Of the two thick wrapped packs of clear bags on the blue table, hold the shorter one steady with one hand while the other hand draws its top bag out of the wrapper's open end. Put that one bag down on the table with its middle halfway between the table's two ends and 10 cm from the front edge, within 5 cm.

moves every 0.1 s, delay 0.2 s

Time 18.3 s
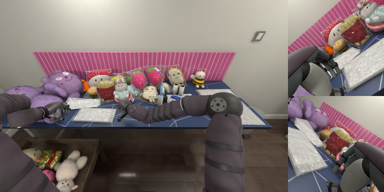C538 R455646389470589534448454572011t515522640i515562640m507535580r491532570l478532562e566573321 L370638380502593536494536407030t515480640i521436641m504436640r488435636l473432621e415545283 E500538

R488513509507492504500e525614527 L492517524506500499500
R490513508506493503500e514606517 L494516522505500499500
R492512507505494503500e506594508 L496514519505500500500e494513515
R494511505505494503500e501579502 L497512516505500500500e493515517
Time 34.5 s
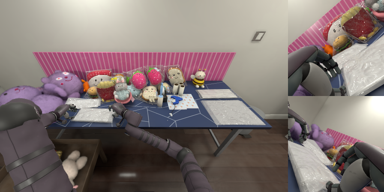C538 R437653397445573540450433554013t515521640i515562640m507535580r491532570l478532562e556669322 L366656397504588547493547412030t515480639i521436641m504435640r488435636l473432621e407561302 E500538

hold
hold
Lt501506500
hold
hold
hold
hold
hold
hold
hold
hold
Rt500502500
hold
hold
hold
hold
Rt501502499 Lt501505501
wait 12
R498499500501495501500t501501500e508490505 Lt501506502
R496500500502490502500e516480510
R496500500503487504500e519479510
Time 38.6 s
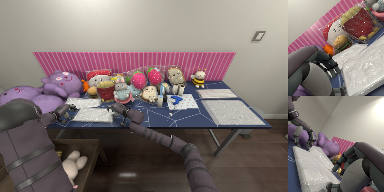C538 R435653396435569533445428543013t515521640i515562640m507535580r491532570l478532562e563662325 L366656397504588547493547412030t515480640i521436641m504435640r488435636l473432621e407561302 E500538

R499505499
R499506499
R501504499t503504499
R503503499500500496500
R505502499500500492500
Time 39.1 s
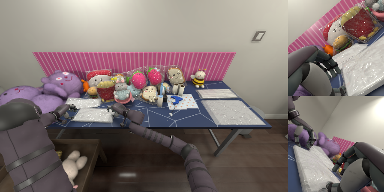C538 R435655396435569533446428543011t515523640i515562640m507535580r491532570l478532562e563663325 L366656397504588547493547412030t514480640i521436641m504435640r488435636l473432621e407561302 E500538

R506500499499501489500t502499500
R507499499499501489500t500497500 Lt502506501
R507497499499501492500
R505496499500500495500t498495501
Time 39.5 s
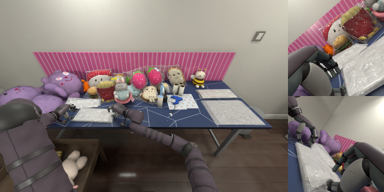C538 R437656396442575532439434543008t518526639i515562640m507535580r491532570l478532562e565656327 L366656397504588547493547412030t515480640i521436641m504435640r488435636l473432621e407561302 E500538

R503492499500500497500t498495501
R502491499500500498500t498496501
R501491499
R501495499500500499500t499500500
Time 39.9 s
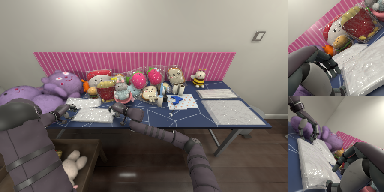C538 R438654396446578532436437544013t516521640i515562640m507535580r491532570l478532562e566652329 L366656397504588547493547412030t515480640i521436641m504435640r488435636l473432621e407561302 E500538

hold
hold
R501499499500500501500t500501500
R499498499500500505500
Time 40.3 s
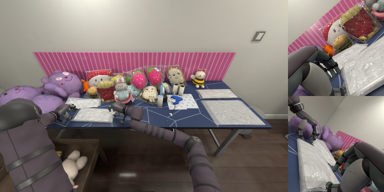C538 R438653396447578532435438544013t515521640i515562640m507535580r491532570l478532562e566650329 L366656397504588547493547412030t515480640i521436641m504435640r488435636l473432621e407561302 E500538

R497497499501500510500
R495498500501500512500 Lt502507500
R494500500501500512500
R495504500501500509500
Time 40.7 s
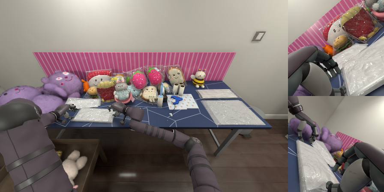C538 R437653396441574533440433544013t515521640i515562640m507535580r491532570l478532562e565656327 L366656397504588547493547412030t515480639i521436641m504435640r488435636l473432621e407561302 E500538

R497508499 Lt503506501
R499509499
R500507499500500500500
R502503499500500496500t502502499
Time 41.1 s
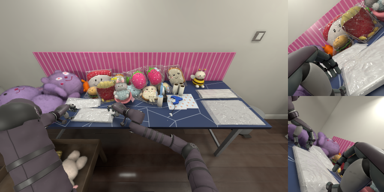C538 R435654396435569533446428543014t514520640i515562640m507535580r491532570l478532562e563663324 L366656397503588547493547412030t515481639i521436641m504435640r488435636l473432621e407561302 E500538

R503502499500500492500t502501500
R504501499499500490500 Lt503505501
R506500499499500489500t501498500
R506498499499500492500
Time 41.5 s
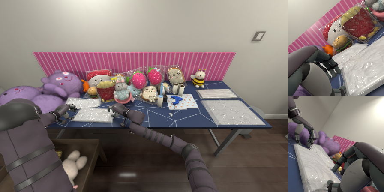C538 R436655396440573533441432543009t516525639i515562640m507535580r491532570l478532562e564659326 L365656397504588547493547412030t515481639i521436641m504435640r488435636l473432621e407561302 E500538

R505496499t500495501 Lt502505502
R503492499500500497500t499495501
R501490499t499496501
R501491499500500498500
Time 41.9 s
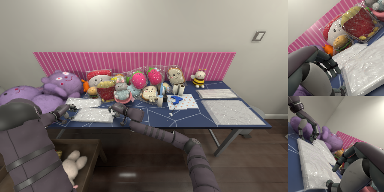C538 R438655396445577532436437544012t516522639i515562640m507535580r491532570l478532562e566653329 L366656397504588547493547412030t515480640i521436641m504435640r488435636l473432621e407561302 E500538

Rt499501500
hold
hold
Rt500501500 Lt502506500
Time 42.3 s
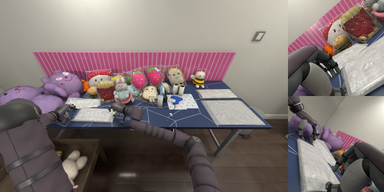C538 R438653396447578532435438544013t515521640i515562640m507535580r491532570l478532562e566650330 L366656397504588547493547412029t515480640i521436641m504435640r488435636l473432621e407561302 E500538

hold
R500499499501500503500 Lt501506500
R499498500501500507500
R497499500501500511500
R495500500501500513500
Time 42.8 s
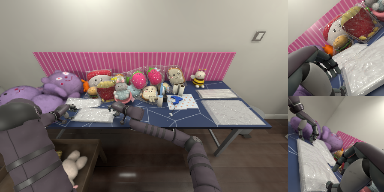C538 R438653396445577532437436544012t515521640i515562640m507535580r491532570l478532562e566652329 L366656397504588547493547412030t515481639i521436641m504435640r488435636l473432621e407561302 E500538

R494504499501500511500
R496506499
R499507499
R501506500 Lt502505501
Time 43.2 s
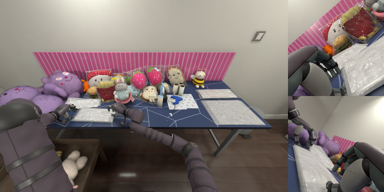C538 R435654396436569533445428543012t515521640i515562640m507535580r491532570l478532562e563662325 L366656397504588547493547412030t515481639i521436641m504435640r488435636l473432621e407561302 E500538

R502504500500500499500
R503502499499500495500
R504501499499500491500e509473512
R505500499499500489500t499497500e510466514
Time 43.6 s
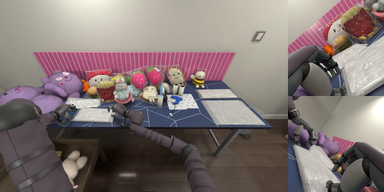C538 R436655396436570533444429543010t516524639i515562640m507535580r491532570l478532562e564662325 L366656397504588547493547412030t515480639i521436641m504435640r488435636l473432621e407561302 E500538

R506499500500500490500t499495500e509469512
R505497499t499494501e504479508
R503494499500500496500t499494501e503486505
R502491499500500497500
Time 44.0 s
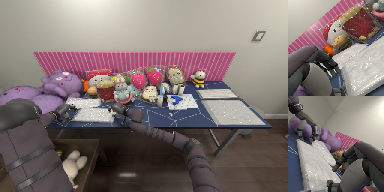C538 R438655396444576533437436544010t515523639i515562640m507535580r491532570l478532562e567653329 L366656397504588547493547412030t515480639i521436641m504435640r488435636l473432621e407561302 E500538

R501491499t499496501
Rt500499500
Rt500502500 Lt501505502
hold
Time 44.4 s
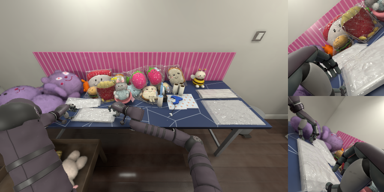C538 R438653396446578532435437544015t515519640i515562640m507535580r491532570l478532562e567649330 L366656397504588547493547412030t515480639i521436641m504435640r488435636l473432621e407561302 E500538

hold
Rt500501500
R502499499 L502502500
R507499497500500499500 L502498500t501505500
R514499495500500498500 L502495500
R519502494500500496500 L502494499t501505500
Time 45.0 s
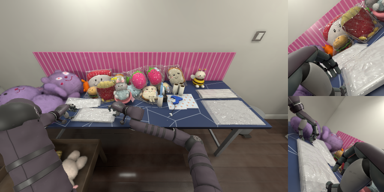C538 R438653396447578532435437544013t515521640i515562640m507535580r491532570l478532562e567649330 L366656397504588547493547412030t515480640i521436641m504435640r488435636l473432621e407561302 E500538

R520505493499500495500
R515509492499500494500 Lt500499500
R509511493499500494500 Lt499497500
R500510494500500495500 Lt499496499
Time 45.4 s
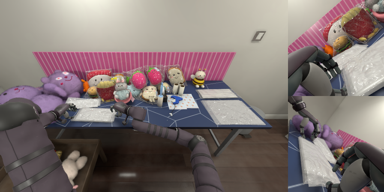C538 R444654394450580532433440544013t515521640i515562640m507535580r491532570l478532562e573646329 L366655396504588547493547412034t516485640i521436641m504435640r488435636l473432621e408560301 E500538

R493508495500500496500
R489505497
R490502498
R495499500500500506500
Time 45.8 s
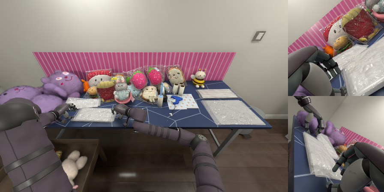C538 R444658392454583532430444544013t515521640i515562640m507535580r491532570l478532562e572646329 L366655396504588547493547412030t515481639i521436641m504435640r488435636l473432621e408560301 E500538

R499497500501500513500
R501496501501500519500
R501495501502500521500
R500495502501500518500 L500502500
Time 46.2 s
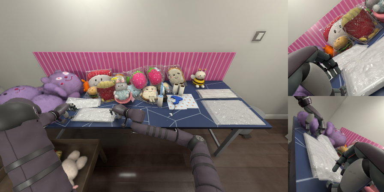C538 R442657393446578532436437544013t515521640i515562640m507535580r491532570l478532562e571653327 L366655397504588547493547412030t515481639i521436641m504435640r488435636l473432621e408560301 E500538

R499495503501500514500 L500505500
hold
L501502499
R501499500 Lt500501501
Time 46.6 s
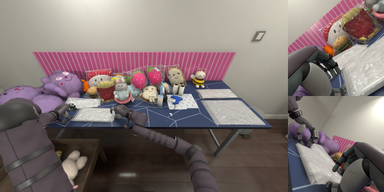C538 R440655394434567533447427543013t515521640i515562640m507535580r491532570l478532562e568665322 L366656397504588547493547412029t515480639i521436641m504435640r488435636l473432621e407561301 E500538

hold
Lt500502501
Lt500503501
hold
hold
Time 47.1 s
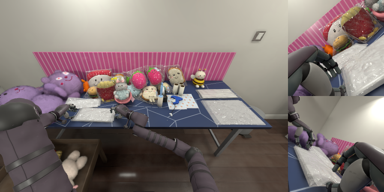C538 R440655394433566533448426543013t515521640i515562640m507535580r491532570l478532562e568666321 L366656397504588547493547412028t515479640i521436641m504435640r488435636l473432621e407561302 E500538

Lt500504500
hold
Rt500506500i500496500 Lt500504500
R500498499 Lt500504501
Ri500495500 Lt500504501
R500498498t501500499i500495500 Lt500505501
R501500497i500495500
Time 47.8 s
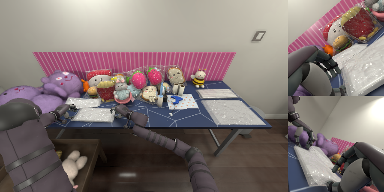C538 R440655394433566533448426543007t514525640i515558641m507535580r491532570l478532562e568666321 L366656397504588547493547412029t515480640i521436641m504435640r488435636l473432621e407561301 E500538

R502501497i500495500
Ri500495500
R503501498i500495500
R502501498t500499501i500495500 Lt500505501
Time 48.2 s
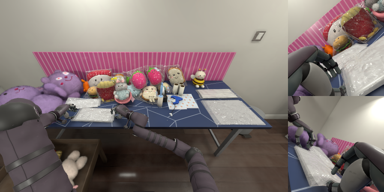C538 R441656393433566533448426543004t515524639i515552641m507535580r491532570l478532562e568666321 L366656397504588547493547412029t515480640i521436641m504435640r488435636l473432621e407561301 E500538

R502501498i500495500 Lt500506501
R502501498i500495500
R502501498i500494500
R503501498t500504499i500498499
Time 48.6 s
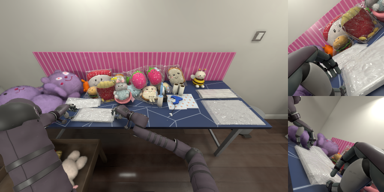C538 R441656393433566533448426543002t515523640i515546641m507535580r491532570l478532562e569667321 L366656397504588547493547412029t515480640i521436641m504435640r488435636l473432621e407561301 E500538

R505501498500500498500t500510498i501495497m500500498r500500497l500500498
R510500498500500494500i501495497m500500496r500500496l500500497
R516499498500500489500 Lt500506500
R519498499499500487500m500500496r500500496l500501497
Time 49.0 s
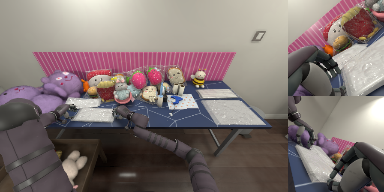C538 R443657392435569533446428543000t515528639i516543640m507535577r491532567l478532560e570666321 L366656397504588547493547412030t515480640i521436641m504435640r488435636l473432621e407561301 E500538

Rm500500496l500501497
Rm500500496r500501497l500501497
Rm500500496r500501498l500501498 Lt501505501
Rr500501498l500501498
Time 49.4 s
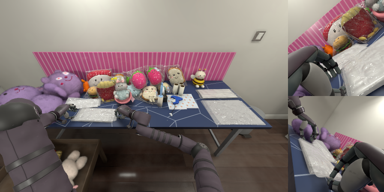C538 R447657392442575532439434544000t515528639i516542640m507536573r491533564l478533557e576657323 L366656397504588547493547412030t515481639i521436641m504435640r488435636l473432621e407561301 E500538

Rr500501498
R501499499m500500499
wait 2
R504498499
R509498498
R520497498501501499500
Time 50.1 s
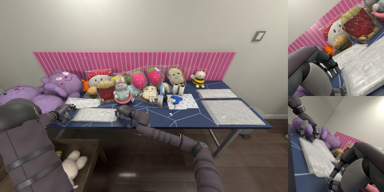C538 R447657392443575532439434544000t515528639i516543640m507536570r491534561l478534555e576656324 L366656397504588547493547412030t515481639i521436641m504435640r488435636l473432621e407561301 E500538

R531496497 Lt500505501
R545495497500502498500
R556495497500502498500
R563495497500503498500
